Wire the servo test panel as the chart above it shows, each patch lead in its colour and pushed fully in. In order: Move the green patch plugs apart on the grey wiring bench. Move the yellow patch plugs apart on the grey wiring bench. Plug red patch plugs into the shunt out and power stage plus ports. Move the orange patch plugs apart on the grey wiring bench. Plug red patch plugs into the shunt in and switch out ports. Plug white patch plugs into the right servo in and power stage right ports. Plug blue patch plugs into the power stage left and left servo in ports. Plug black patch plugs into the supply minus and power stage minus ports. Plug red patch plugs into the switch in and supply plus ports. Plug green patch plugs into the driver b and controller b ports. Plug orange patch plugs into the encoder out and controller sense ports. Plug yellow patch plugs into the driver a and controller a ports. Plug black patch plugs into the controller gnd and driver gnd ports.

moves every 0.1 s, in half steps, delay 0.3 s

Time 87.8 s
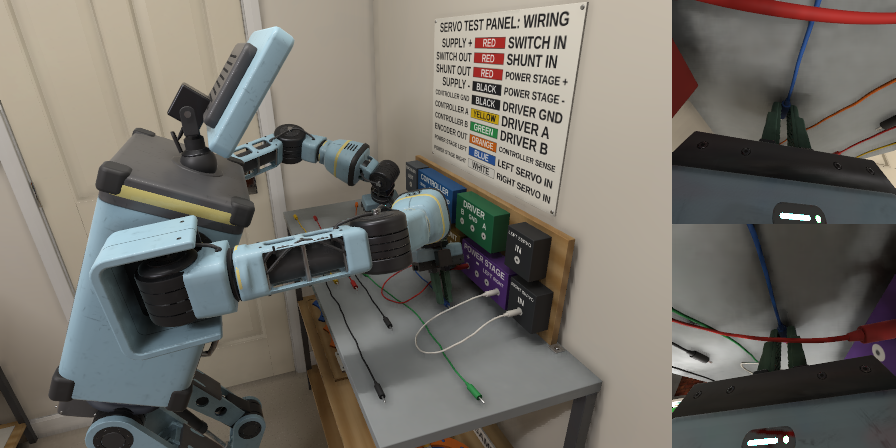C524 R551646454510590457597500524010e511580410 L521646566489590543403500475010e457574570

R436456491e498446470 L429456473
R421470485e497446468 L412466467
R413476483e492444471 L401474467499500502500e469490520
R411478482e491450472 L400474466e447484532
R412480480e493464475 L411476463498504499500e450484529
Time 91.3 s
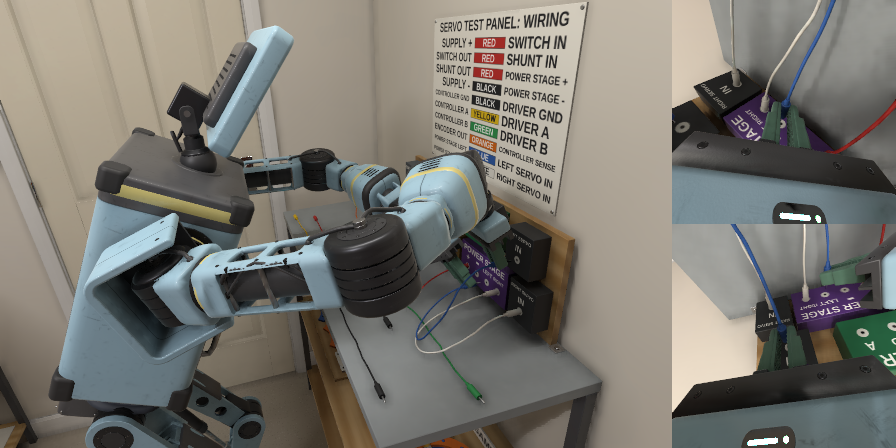C524 R570609428542590511475500597010e504563358 L563635450555575462479556580010e480584527

hold
L500500500
hold
R500500500500498500500
hold
hold
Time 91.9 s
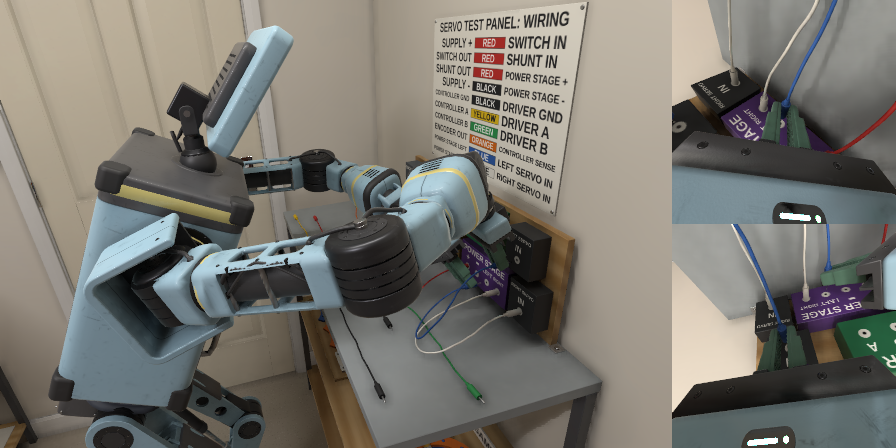C524 R571609428542590511475500597010e504563358 L563636450555575462479556580010e480585527

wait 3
R502500501 L502500501
R506498502 L506500502
R507498504 L510502503500502500500
R510498503 L509502505
R510500503 L511500505
R512500503 L512500503
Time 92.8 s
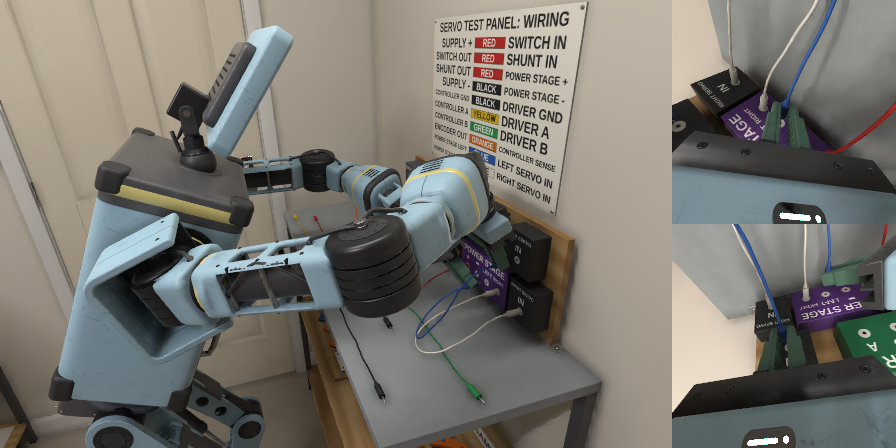C524 R571609429542590511475500597010e504563359 L564636450555575463479556580010e481585527

R512498503 L510500501
R512498503 L512500502
R512500503 L512500503
R513500504 L515500506
R518500503 L517498505
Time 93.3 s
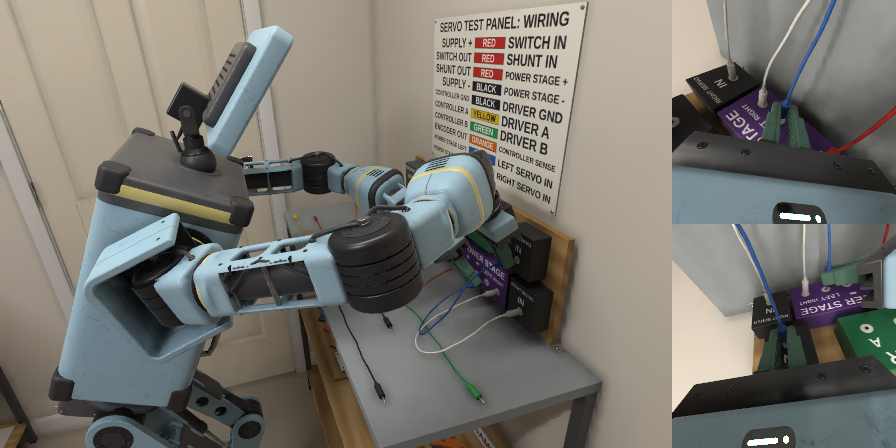C524 R574609429542590511474500597010e505563361 L566636451554575462480556580010e481586525

R518500503 L519498506
R520500504 L517498505
R524500505 L521498506
R525500505 L523498507
L522498509
